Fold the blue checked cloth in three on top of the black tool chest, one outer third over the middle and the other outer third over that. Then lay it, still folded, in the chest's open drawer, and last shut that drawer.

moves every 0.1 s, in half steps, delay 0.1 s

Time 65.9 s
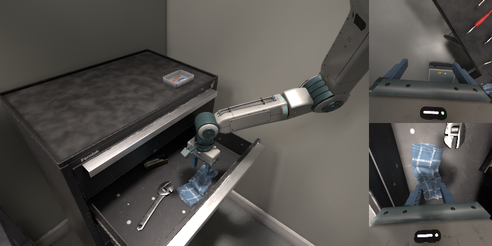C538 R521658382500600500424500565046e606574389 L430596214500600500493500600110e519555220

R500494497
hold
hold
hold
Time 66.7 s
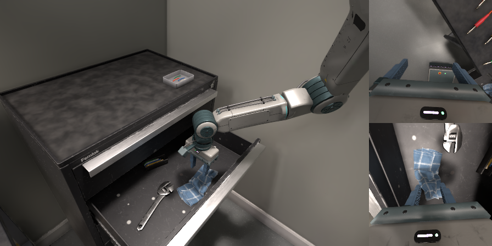C538 R520656381501600500427501568046e606574388 L430596214500600500493500600110e519555220

R501502496500548492500
R501502496500548492500
R501502496500548492500
R500502494501548493500
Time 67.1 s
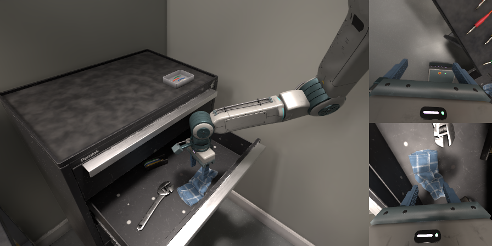C538 R520657380505600499449503586060e604575387 L430596214500600500493500600110e519555220

R499502496501548493500
R501504496501548493500
R501502496500548492500
R501502496500548492500
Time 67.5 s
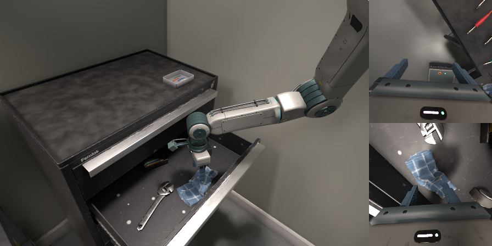C538 R519658379509600498475504597060e601576386 L430596214500600500493500600110e519555220

R499502496500548492500
R500502497501548493500
R501502496501548493500
R501502496501548493500
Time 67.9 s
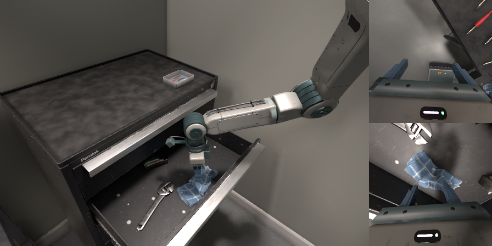C538 R519658379513599495503505600060e599577386 L430596214500600500493500600110e519555220

R501504496500548492500
R500502497500548492500
R499502496500548492500
R500502497501548493500
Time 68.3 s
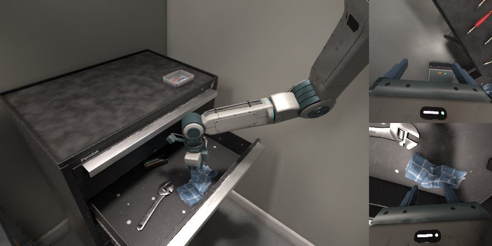C538 R519659378516598491531503595060e597577386 L430596214500600500493500600110e519555220

R501504496501548493500
R501502496501548493500
R501502496500544494500
R501500496499532496500
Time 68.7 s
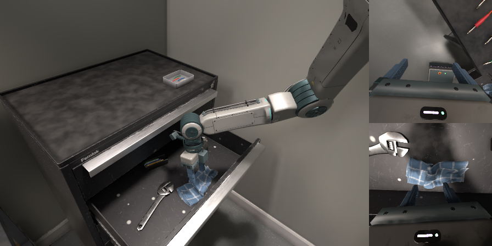C538 R519660378517598487557501582060e596577386 L430596214500600500493500600110e519555220

hold
hold
hold
hold
R501520499
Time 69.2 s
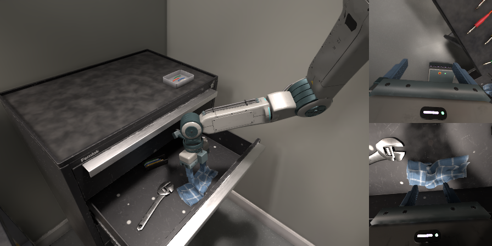C538 R519661377517597485565500576060e595577387 L430596214500600500493500600110e519555220

R504542499
R504560499
R504562499
R503554497
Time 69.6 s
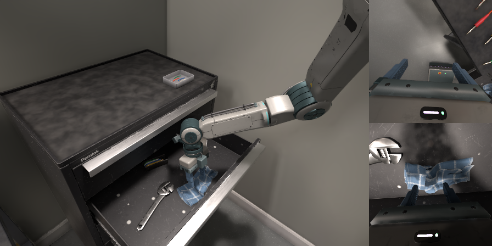C538 R519668377517597485565501576060e594578385 L430596214500600500493500600110e519555220

R503542497
R501530499
R503524500
hold
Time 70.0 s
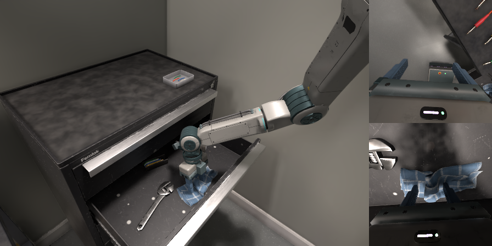C538 R519675377517597485565500576060e591580381 L430596214500600500493500600110e519555220

hold
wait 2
R501498499500500500540
R501498499500500500540
R501498499500500500540
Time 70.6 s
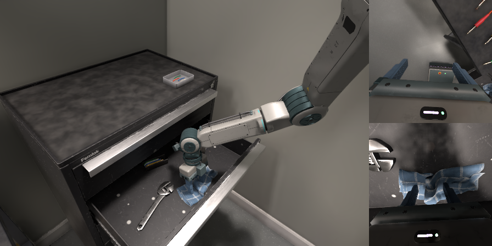C538 R519677377517597485565500576061e590580380 L430596214500600500493500600110e519555220

R501498501500500500535
hold
hold
R501498499
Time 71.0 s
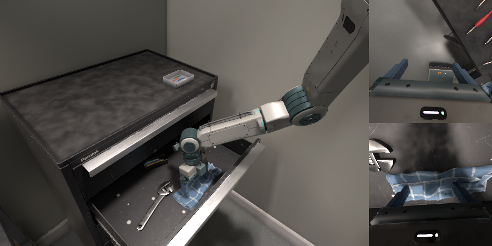C538 R519677377517597485565500576106e590580380 L430596214500600500493500600110e519555220

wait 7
R501486499
R501464499
R503434500504500504500
R504408499510500510500
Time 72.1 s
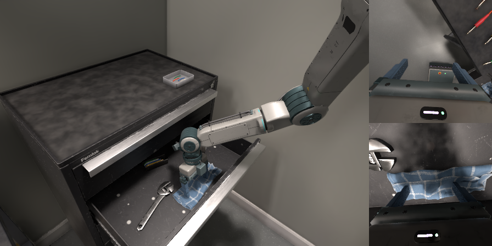C538 R519675377517597485565500576106e590580381 L430596214500600500493500600110e519555220

R507392496515500516500
R510382493518500521500
R509398492517500520500
R507434496
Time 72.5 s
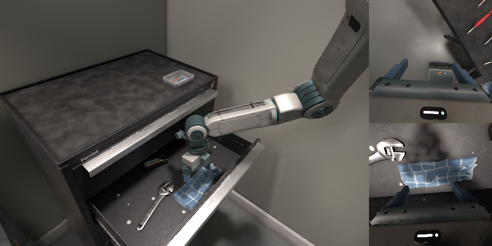C538 R520661377511599491565500576106e601576386 L430596214500600500493500600110e519555220

hold
hold
hold
hold
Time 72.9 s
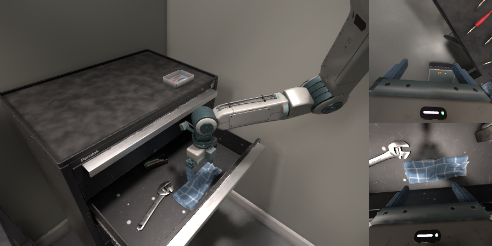C538 R521651376504600497565500576106e606574388 L430596214500600500493500600110e519555220

R514454489504500507460
R529416475511500514460
R553402454518500521460
R574420436521500524500
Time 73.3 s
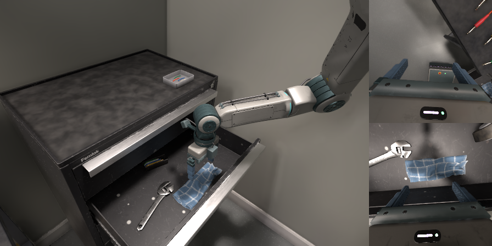C538 R522645375501600499565500576106e610573389 L429596214500600500493500600110e519555220

R591452422522500526500
R598474415522500526460
R603492413522502526460
R598506418521502524460
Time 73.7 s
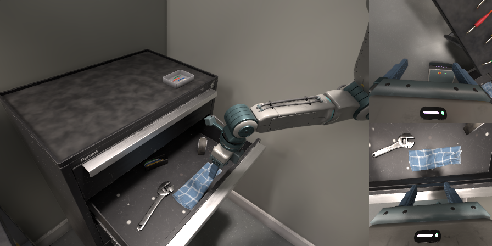C538 R533636365489599509565500576066e631570373 L430596214500600500493500600110e519555220

R578536434517500520460
R553568457513500513462
R514580489508500509500
R483570517506500506500
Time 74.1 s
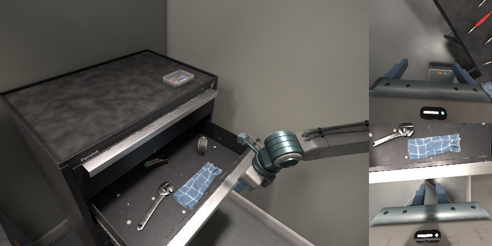C538 R549640351475595521565500576026e649563344 L430596213500600500493500600110e519555220

R457542539504500504500
R444520552504500504500
R430504563506500509500
R414504576508500511500
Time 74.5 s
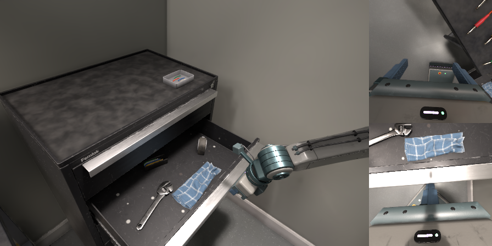C538 R545649355473593524565500576000e644566348 L430596214500600500493500600110e519554220

R404502585508500511500
R400502590511500511500
R400500590511500511500
R402500588511500511500
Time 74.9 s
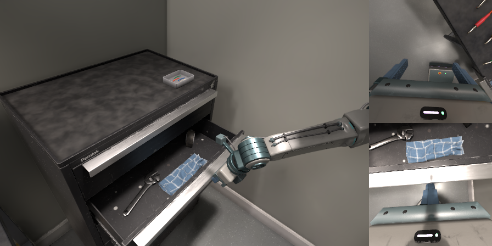C538 R530650368467590528565500576000e633572362 L430596214500600500493500600110e519554220

R404498585510500513500
R403498584510500513500
R404498583510500513500
R407498580508500511500
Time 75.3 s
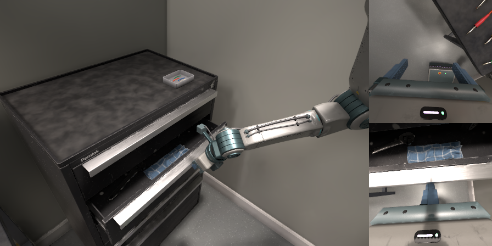C538 R513650382461586534565500576000e621575373 L430596214500600500493500600110e519555220

R426498564507500507500
R447498546
R464498532
R474496525
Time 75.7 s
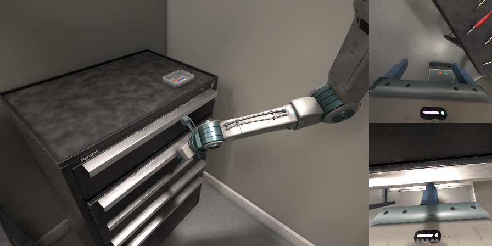C538 R499651394457582537565500576000e609577381 L429596214500600500493500600110e519555220

R484494515
hold
R491496508
hold
